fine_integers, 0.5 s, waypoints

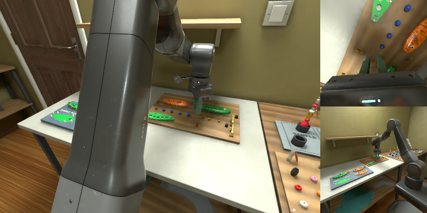R 628 -46 61, 0 1 -100, 83 56 1, 20. Base. Camera 67 -121 421, 78 34 -53, 38 -93 -3
62850,-4593,6127,14704,27752,126,1959,0,0,0

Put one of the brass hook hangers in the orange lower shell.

64071,-7145,4780,14643,27809,-7,1959,-5,-4,0
